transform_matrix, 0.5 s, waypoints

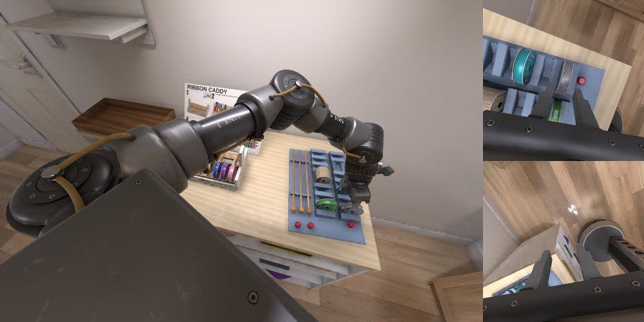R 446 -415 313, 0 0 -100, -98 -18 0, 40. L 606 -59 119, 17 -28 -94, -85 -53 1, 32. Base. Head 40 50. Camera 110 48 706, 49 41 -77, 64 -77 0
right matrix: 0.184 -0.983 0.001 0.446 -0.983 -0.184 -0.004 -0.415 0.004 0.000 -1.000 0.313; gripper: 0.040
left matrix: 0.504 -0.846 0.173 0.606 -0.797 -0.533 -0.284 -0.059 0.333 0.006 -0.943 0.119; gripper: 0.032
base: 0.000 0.000 0.000
head: 0.697 0.873

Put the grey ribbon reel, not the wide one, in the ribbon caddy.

right matrix: 0.184 -0.983 0.001 0.446 -0.983 -0.184 -0.003 -0.415 0.004 0.000 -1.000 0.313
left matrix: 0.465 -0.869 0.170 0.611 -0.816 -0.495 -0.300 -0.074 0.344 0.001 -0.939 0.118
head: 0.695 0.873
